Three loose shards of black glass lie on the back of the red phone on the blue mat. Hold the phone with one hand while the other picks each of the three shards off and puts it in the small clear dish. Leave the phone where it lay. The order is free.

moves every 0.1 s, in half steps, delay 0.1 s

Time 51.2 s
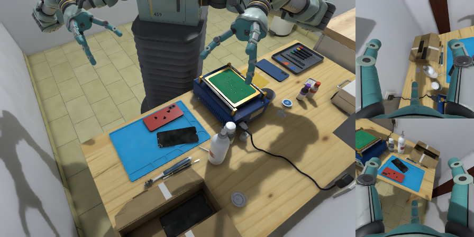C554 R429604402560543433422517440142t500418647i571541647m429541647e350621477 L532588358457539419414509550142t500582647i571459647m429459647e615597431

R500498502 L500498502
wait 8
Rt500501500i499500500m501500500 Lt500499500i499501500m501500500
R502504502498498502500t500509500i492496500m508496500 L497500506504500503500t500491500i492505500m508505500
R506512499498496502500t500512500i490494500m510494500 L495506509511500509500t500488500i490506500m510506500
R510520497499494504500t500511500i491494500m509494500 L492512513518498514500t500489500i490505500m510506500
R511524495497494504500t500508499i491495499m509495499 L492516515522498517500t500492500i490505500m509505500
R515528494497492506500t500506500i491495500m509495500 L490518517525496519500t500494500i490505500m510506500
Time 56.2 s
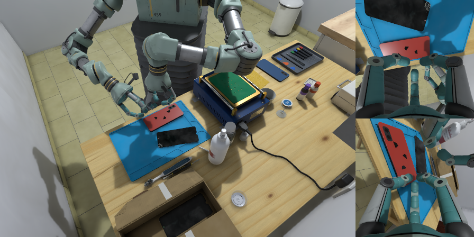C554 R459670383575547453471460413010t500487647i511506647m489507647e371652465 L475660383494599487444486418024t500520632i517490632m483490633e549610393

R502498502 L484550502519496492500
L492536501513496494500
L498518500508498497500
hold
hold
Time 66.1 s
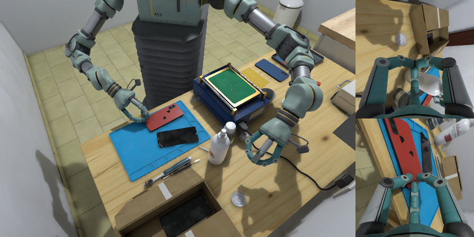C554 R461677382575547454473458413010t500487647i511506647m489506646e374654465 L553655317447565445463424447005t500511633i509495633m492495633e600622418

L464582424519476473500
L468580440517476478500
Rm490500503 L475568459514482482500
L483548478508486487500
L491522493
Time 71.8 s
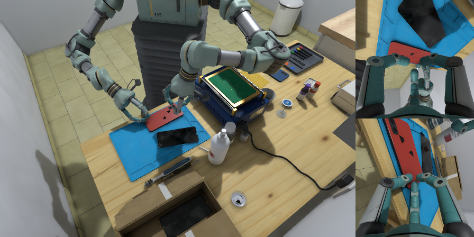C554 R461677382575547454473458413010t500487647i511506647m489507647e374654465 L491660380474596491499490400024t500520633i518490633m483490633e576617401

L444582517511500462500
L461570513510502468500
Rt500499500 L479554507507504477500
Rm488500503 L492530503504502487500
hold
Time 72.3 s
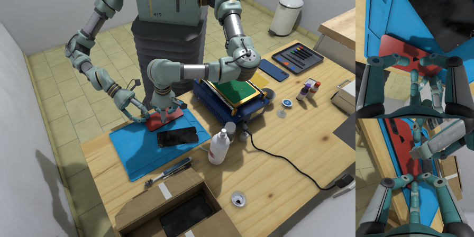C554 R460677382576547454473458413010t500487647i511506647m489506647e374654465 L481677383499600500497500400024t500520633i518490633m483490633e552618394

Rm487500503
L500498502
L500498502
Rm488499503
hold
hold
L502500500
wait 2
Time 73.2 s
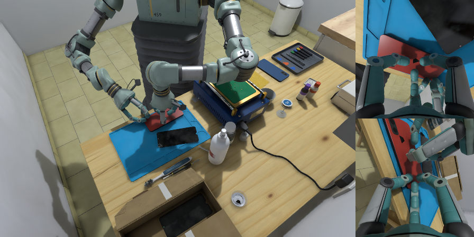C554 R461677382576547454473458413010t500487647i511506647m489507647e374654465 L481678383500600500497500400024t500520633i518490633m483490633e550619394

L502498502
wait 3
L500502500
L500508500
L500510500
L500510500
L500510500
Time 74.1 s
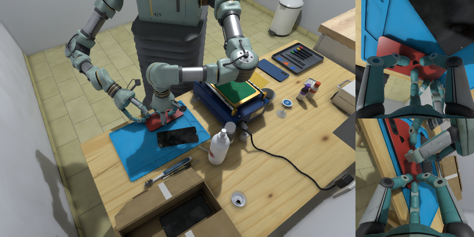C554 R461677382576547454473458413010t500487647i511506647m489507647e374654465 L481680383500600500497500400024t500520633i518490633m483490633e550620394

L500510500
L500510502
Rm488498503 L500498502
Lm499501500
Li499499501
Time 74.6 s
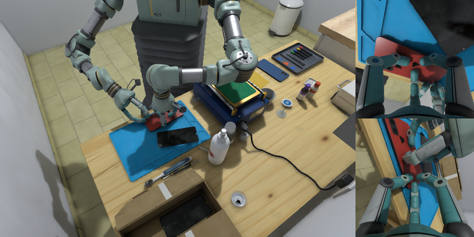C554 R461677382576547454473458413011t500487647i511506647m488507647e374654465 L481681383500600500497500400024t500520632i518491632m483490632e550621395

hold
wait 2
Lt500495500i496502500m504502500
L500498500498502500500
Lt500495500i496502500m505502500
Lt500496500i496502500m505502500
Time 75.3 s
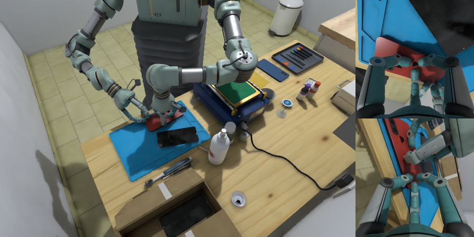C554 R461677382576547454473458413010t500487647i511506647m489507646e374654465 L481681383500600500496500400017t500516633i514492632m485492633e550620395

Lt500496500i496502500m504502500
Lt500496500i496502500m504502500
Lt500496500i496503500m504503500
Lt500496500i496503500m504503500
L502498502t500498500i498501500m502501500
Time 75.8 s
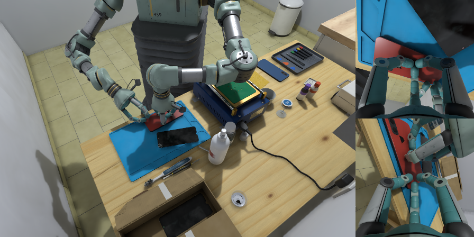C554 R461677382576547454473458413010t500487647i511506647m489507647e374654465 L481681383500600499496499400005t500510633i509494633m491495633e550620394

Lt500498498i497502497m503502497
Lt500497496i495503495m505503495
Li495503496
L504492501498500502500
Rm488498504 L512470498493502509500t500496498m505502497
L526444495488504516500
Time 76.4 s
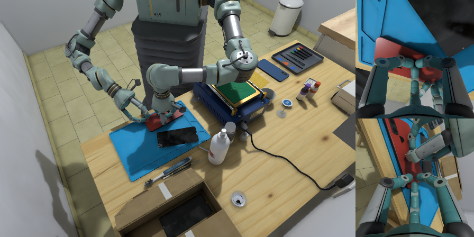C554 R461677382576547454473458413010t500487647i511506647m489507646e374654465 L481681383500600499496499400005t500511632i509495633m491495633e550620395

L547422488481508523500
L564412484475510527500
L578408478473512530500
Rm488498503 L584410475473512530500
L589416473473512528500
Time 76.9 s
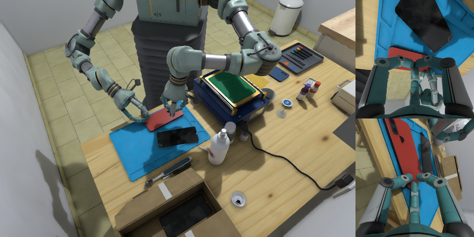C554 R460677382576547454473458413010t500487647i511506647m489507647e374654465 L491664379482597484491483402005t500510633i509495633m491495633e571615398

L593424468473512528500
Rm488498502 L594430464471514526500
L598436459471514526500
L599442455471514524500
L601450451472512522500
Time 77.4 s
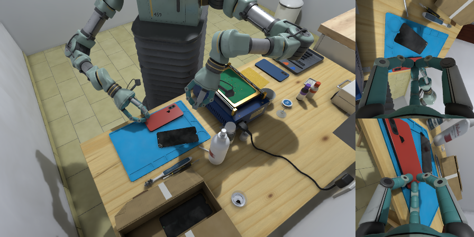C554 R461677382575547454473458413010t500487647i511506647m489507647e374654465 L512647371459585467488459410005t500510633i509495633m491495633e600612415

L600460447472512520500
L599470441472512518500
L598480433471512514500
L593492424473510511500
L586506417477510507500
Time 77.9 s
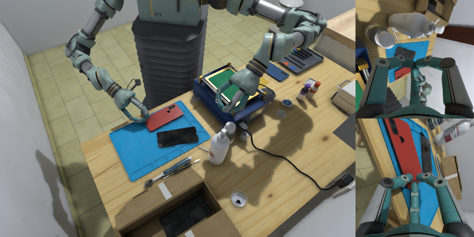C554 R461677382575547454473458413011t500487647i511506647m488507647e374654465 L535638357443569455487438422005t500510633i509495633m491495633e616610434

L578520412480510503500
L563532407481508496500
L549544405485506492500
L530554403490502485500
L516562403496500480500
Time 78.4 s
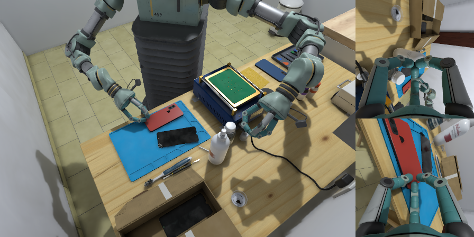C554 R461677382575547454473458413010t500487647i511506647m489507646e374654465 L552643336438560449483427434005t500510633i509495633m491495633e613614431

L500568405499498476500
L488572407503496473500
L477574412504494469500
L467576417506490467500
Rm489498504 L463580428506488467500
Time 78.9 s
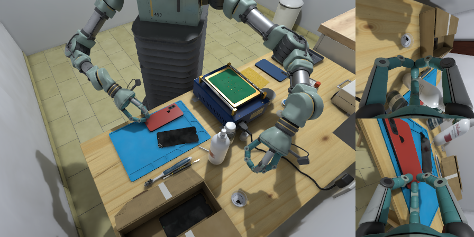C554 R461677382575547454473458413010t500487647i511506647m489506646e374654465 L553660313450570449471431434005t500510633i509495633m491495633e595619413

L464576440506488469500
L473564459505490473500
L481544476503492479500
Rm488498503 L491522493
hold
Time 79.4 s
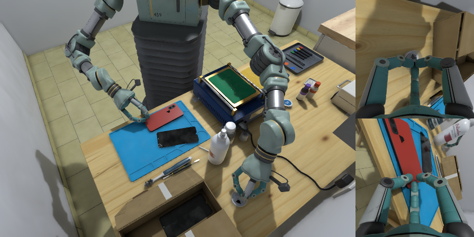C554 R460677382575547454473458413010t500487647i511506647m489506647e374654465 L547677300470581450462442428005t500510633i509495633m491495633e572620400

hold
hold
hold
L498498502
Lt500497498i496502497
Rm488498502 Lt500499499i498501499m502501499
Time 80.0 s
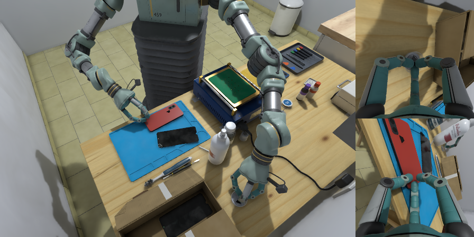C554 R460677382575547454473458413010t500487647i511506647m489506647e374654465 L547678300473582450462443428005t500510633i509495633m491495633e571621400

Lt500501500i501500500m499500500
L499496504t500502500i502499500m498499500
Lt500503500i503498500m497498500
Lt500509500i507495500m493495500
Lm493496500
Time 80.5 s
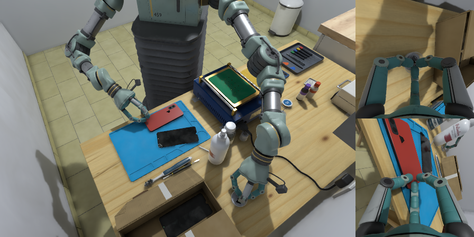C554 R461677382575547454473458413010t500487647i511506647m489506646e374654465 L547678300472582449462442428009t500512633i511494633m489494633e571621400

Rm488498503 Li505497500
hold
hold
hold
hold
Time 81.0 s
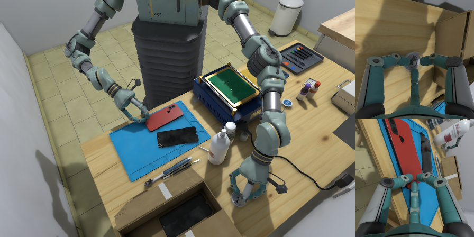C554 R461677382575547454473458413010t500487647i511506647m489506646e374654465 L547678300473582450462443428024t500520633i517490633m483490633e571621400

L499496504
L503480512499502504500
L511456521495508509500
L521430540490514517500
Rm488499504 L527414557489518522500
L532408575489516524500
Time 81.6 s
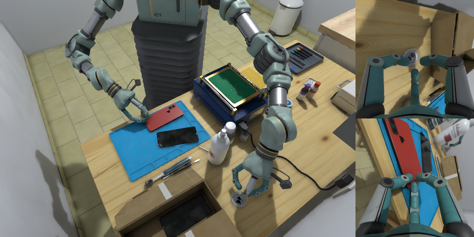C554 R461677382575547454473458413010t500487647i511506647m489506646e374654465 L548672303466579448462439431024t500520633i517490633m482490633e579620403

L529408583489516526500
L520414592491514525500
L510420597495512525500
Rm489498503 L497426601501510522500
L485430605504506520500
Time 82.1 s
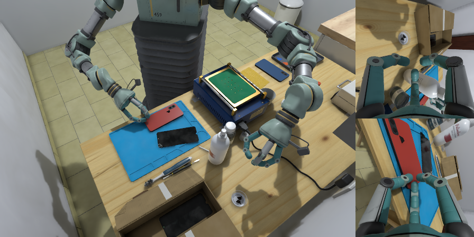C554 R461677382575547454473458413010t500487647i511506647m488507647e374654465 L554652322447566448467427441024t500520633i517490633m482490633e604617420

L469438605508504517500
L455448604512502513500
L438462601517500508500
L426472598521500503500
L415482593524498499500
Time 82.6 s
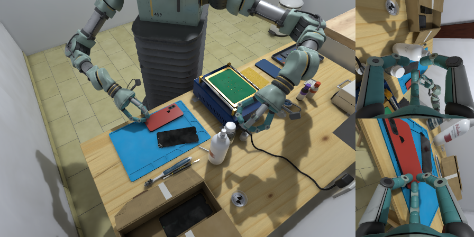C554 R461677382575547454473458413010t500487647i511506647m489507647e374654465 L546639345438563453475427436024t500520633i517490633m482490633e616611434

L410494588525496493500
L405506580525496489500
L403516575524496485500
L400526569526496481500e444500426
Rm489498502 L399534565525496477500e424502413
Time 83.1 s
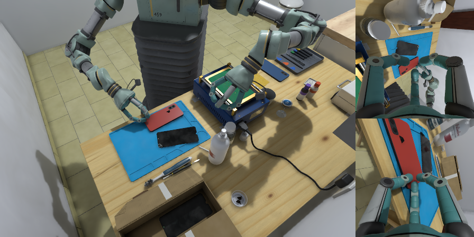C554 R461677382575547454473458413010t500487647i511506647m489507647e374654465 L526639366443574464473442423024t500520633i517490633m482490633e613610429

L401542561525496473500e410504407
L401550559525496471500e397508406
L404558554522498469500e386504410
L408566550522500467500
L413574547522502465500
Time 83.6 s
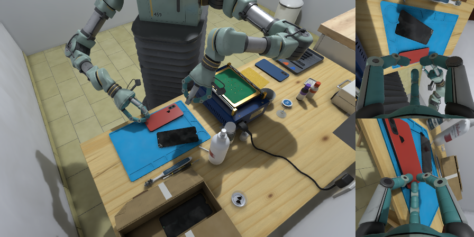C554 R461677382575547454473458413010t500487647i511506647m489506646e374654465 L504650380462590479466465413024t500520633i517490633m482490633e593611409

Rm489498503 L419580543522502463500
L430584537520504463500
L443584531518506465500
L463574523514506470500
L477560513509504479500
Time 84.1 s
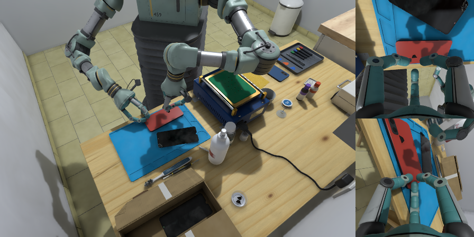C554 R461677382576547454473458413010t500487647i511506647m489506646e374654465 L487669389489599495457491410024t500520633i517490633m482490633e563613396

Rm489498504 L491536505504502487500
hold
hold
hold
hold
L502502500
